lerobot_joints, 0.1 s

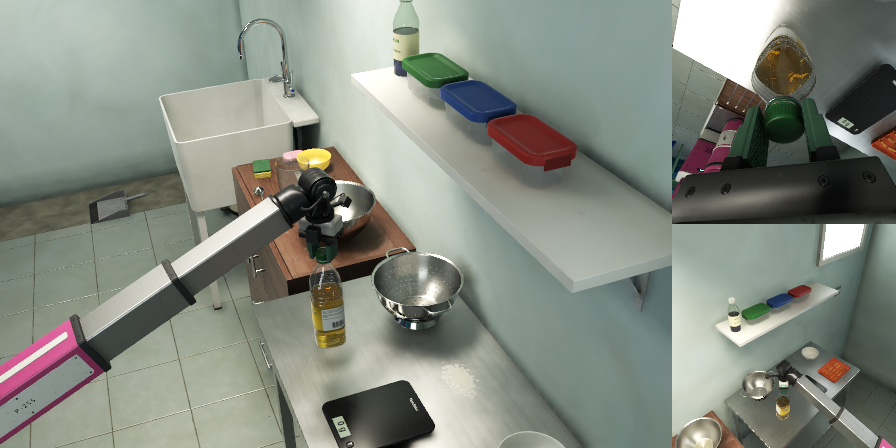R joints -8 111 206 247 0 -111 142, 859 129 273, 0 0 -100, 71 -70 0, 36. Camera 471 -1266 1255, 25 81 -53, 94 -32 -6
{"j1.pos": -8.0, "j2.pos": 111.0, "j3.pos": 206.2, "j4.pos": 247.0, "j5.pos": 0.1, "j6.pos": -110.7, "j7.pos": 142.5, "grip.pos": 38}

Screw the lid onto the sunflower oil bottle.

{"j1.pos": -7.9, "j2.pos": 110.9, "j3.pos": 205.3, "j4.pos": 245.4, "j5.pos": 0.6, "j6.pos": -110.4, "j7.pos": 167.1, "grip.pos": 0}
